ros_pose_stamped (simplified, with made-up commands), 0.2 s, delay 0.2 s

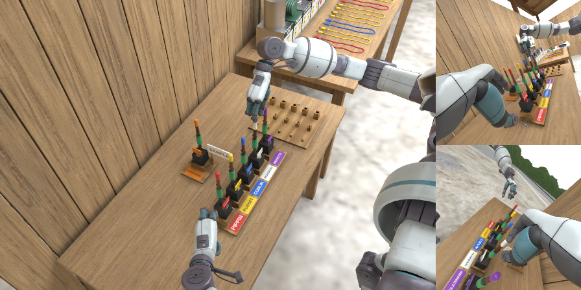R 654 -140 289, -1 10 -100, -5 99 10, 13, tips 22 34 154, 23 80 154, 9 55 93. L 537 320 214, 22 -52 -83, -59 60 -54, 68, tips 21 -14 153, 30 -102 155, 6 -102 155. Base. Camera 150 735 1242, 42 -52 -74, -82 -57 -7
right_pose: {position: {x: 0.6536, y: -0.1401, z: 0.2886}, orientation: {x: 0.024, y: -0.999, z: -0.048, w: 0.003}}
right_gripper: {position: 0.0133}
right_thumb: {thumb_x: 0.0216, thumb_y: 0.0335, thumb_z: 0.1537}
right_index: {index_x: 0.0233, index_y: 0.0798, index_z: 0.1538}
right_middle: {middle_x: 0.0087, middle_y: 0.0547, middle_z: 0.0932}
left_pose: {position: {x: 0.5369, y: 0.3195, z: 0.2143}, orientation: {x: -0.336, y: 0.894, z: -0.295, w: 0.013}}
left_gripper: {position: 0.0680}
left_thumb: {thumb_x: 0.0212, thumb_y: -0.0138, thumb_z: 0.1530}
left_index: {index_x: 0.0298, index_y: -0.1019, index_z: 0.1546}
left_middle: {middle_x: 0.0060, middle_y: -0.1023, middle_z: 0.1547}
base: {forward: 0.0000, left: 0.0000, turn_left: 0.000}

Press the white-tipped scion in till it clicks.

right_pose: {position: {x: 0.6553, y: -0.1425, z: 0.2822}, orientation: {x: 0.024, y: -0.999, z: -0.032, w: 0.004}}
right_gripper: {position: 0.0157}
right_thumb: {thumb_x: 0.0218, thumb_y: 0.0336, thumb_z: 0.1537}
right_index: {index_x: 0.0223, index_y: 0.0853, index_z: 0.1559}
right_middle: {middle_x: 0.0086, middle_y: 0.0547, middle_z: 0.0933}
left_pose: {position: {x: 0.5401, y: 0.3189, z: 0.2144}, orientation: {x: -0.336, y: 0.894, z: -0.295, w: 0.013}}
left_gripper: {position: 0.0685}
left_thumb: {thumb_x: 0.0210, thumb_y: -0.0139, thumb_z: 0.1528}
left_middle: {middle_x: 0.0061, middle_y: -0.1025, middle_z: 0.1543}
